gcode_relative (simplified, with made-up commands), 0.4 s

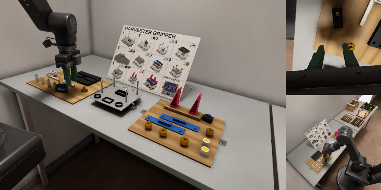R 462 1 69, 0 -1 -100, 99 16 0, 38. Base. Camera -116 -477 399, 85 24 -47, 31 -95 7

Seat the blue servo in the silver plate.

G91 G1 X4.1 Y49.6 Z-2.6 A0.3 B0.3 C1.5 S38.2
